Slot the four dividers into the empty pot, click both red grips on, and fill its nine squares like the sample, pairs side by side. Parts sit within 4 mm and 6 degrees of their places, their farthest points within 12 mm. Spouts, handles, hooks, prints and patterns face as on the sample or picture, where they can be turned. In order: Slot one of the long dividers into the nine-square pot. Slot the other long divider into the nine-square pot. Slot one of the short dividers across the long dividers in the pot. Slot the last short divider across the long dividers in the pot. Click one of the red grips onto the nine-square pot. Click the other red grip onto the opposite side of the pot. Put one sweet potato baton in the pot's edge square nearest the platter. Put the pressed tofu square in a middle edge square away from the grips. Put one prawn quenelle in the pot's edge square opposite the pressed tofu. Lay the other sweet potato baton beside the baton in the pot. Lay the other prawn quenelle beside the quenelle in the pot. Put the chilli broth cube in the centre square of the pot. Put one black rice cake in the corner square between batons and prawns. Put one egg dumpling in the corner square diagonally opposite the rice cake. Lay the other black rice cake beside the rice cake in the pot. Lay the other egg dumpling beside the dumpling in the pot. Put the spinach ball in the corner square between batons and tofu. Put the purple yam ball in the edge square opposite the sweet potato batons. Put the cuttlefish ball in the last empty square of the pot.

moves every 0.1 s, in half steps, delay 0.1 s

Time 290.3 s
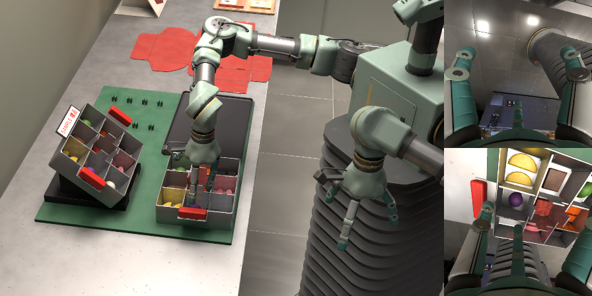C536 R499784596500600500538500592103t500447657i594554630m485509656e509711665 L580737513500600500446500584142t500582647i571459647m429459647e642694482

R504488501t500584475i419459526m500499500
hold
R502492502
hold
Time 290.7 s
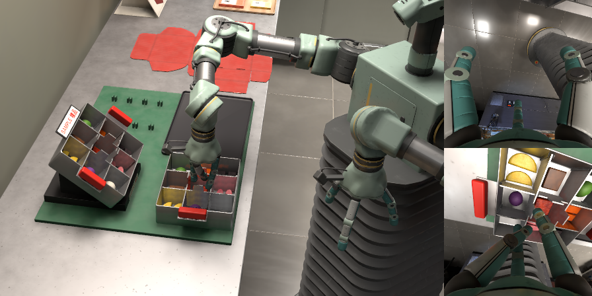C536 R499783596500600500538500592031t500529634i519516657m484508656e509710665 L580737513500600500446500584142t500582647i571459647m429459647e642694482

Rt500505496i494496498
hold
hold
Ri511501500
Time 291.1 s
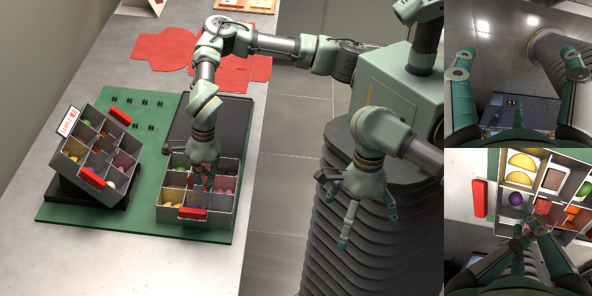C536 R499783596500600500538500592029t500533630i513512655m485508656e509710665 L580737513500600500446500584142t500582647i571459647m429459647e642694482

hold
Ri516505502
Ri521511502
Ri521512501
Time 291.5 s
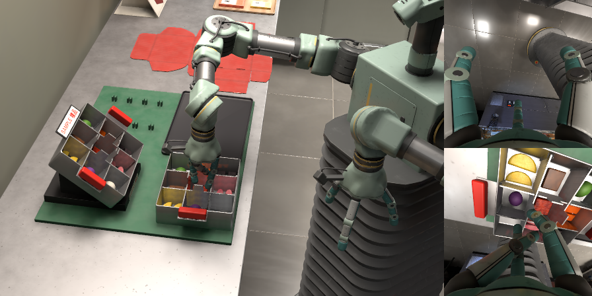C536 R499783596500600500538500592041t500533630i530517657m485508656e509710665 L580737513500600500446500584142t500582647i571459647m429459647e642694482

Ri520512499
Ri518510497
Ri516509496
Ri515509496
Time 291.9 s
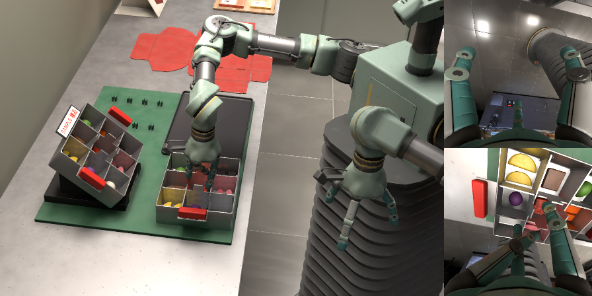C536 R499783596500600500538500592058t500533630i553530655m485508656e509710665 L580737513500600500446500584142t500582647i571459647m429459647e642694482

Ri517510494
Ri515509493
Ri512507494
Ri513508492
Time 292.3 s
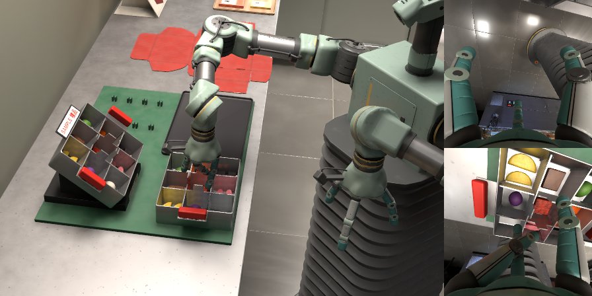C536 R499783596500600500538500592072t500533630i570541648m485508656e509710665 L580737513500600500446500584142t500582647i571459647m429459647e642694482

Ri515508491
R502494500i509505494
R502486502i509505494
R502476509500504500500i507504494
